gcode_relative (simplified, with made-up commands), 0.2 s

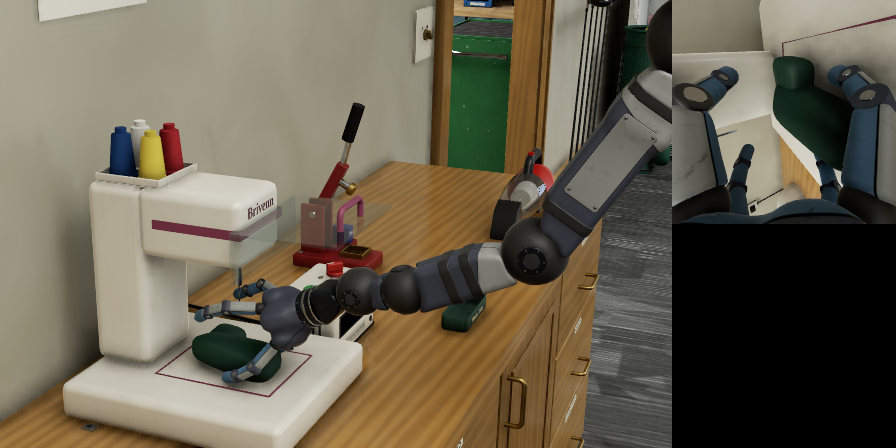R 551 325 120, 81 36 -47, -59 51 -63, 131, tips 0 -74 147, 73 0 147, 0 72 147, -74 0 147. Base. Camera -768 1136 807, 75 -58 -31, -61 -80 1

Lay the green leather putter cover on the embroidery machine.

G91 G1 X-18.9 Y-8.3 Z4.9 A0.0 B0.0 C0.0 S130.6
